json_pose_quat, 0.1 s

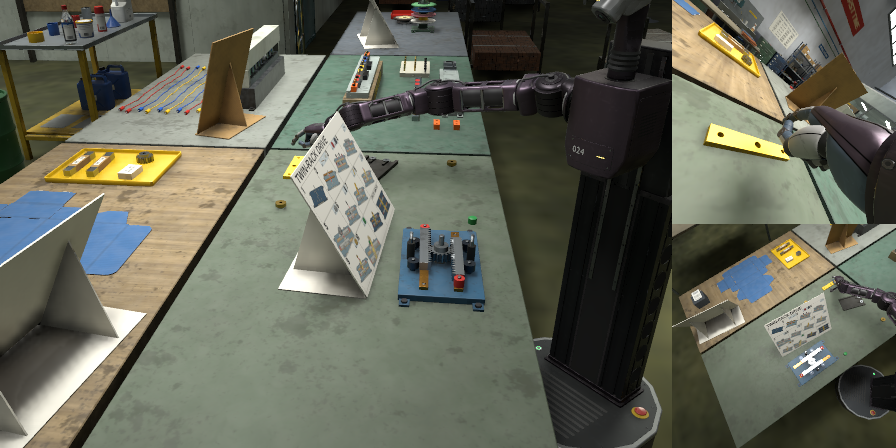R 502 -684 63, 10 -34 -93, 28 -89 36, 0, tips 28 65 79, 24 92 102, 5 33 53, -8 31 49, -18 32 46. Base. Camera 1433 825 739, -50 -73 -46, -82 57 -2
{"arm": {"position": [0.502, -0.684, 0.063], "rotation": [0.180, 0.972, 0.147, 0.026], "gripper": 0.000, "thumb": [0.028, 0.065, 0.079], "index": [0.024, 0.092, 0.102], "middle": [0.005, 0.033, 0.053], "ring": [-0.008, 0.031, 0.049], "little": [-0.018, 0.032, 0.046]}, "base": [0.000, 0.000, 0.000]}

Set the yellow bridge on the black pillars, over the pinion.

{"arm": {"position": [0.503, -0.684, 0.034], "rotation": [0.180, 0.972, 0.148, 0.027], "thumb": [0.028, 0.065, 0.080], "ring": [-0.009, 0.032, 0.050]}}
